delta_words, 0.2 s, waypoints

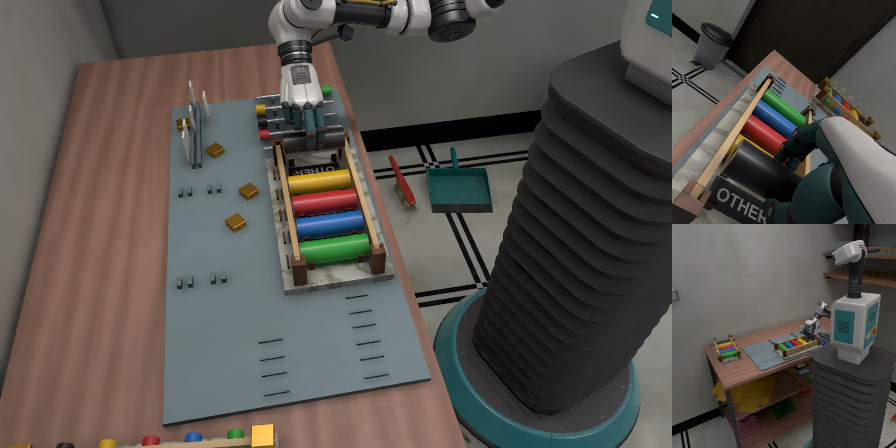R -50 686 869, 4 97 -22, 17 -22 -96, 35, tips 15 22 124, 24 71 125, 6 72 125, -10 43 56, -22 42 51. Base. Camera 1621, -1 73 68, 100 1 0

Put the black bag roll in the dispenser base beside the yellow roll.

R down 20 close 14t501515496i499491498m499494498r500500500l500500500 B500500500
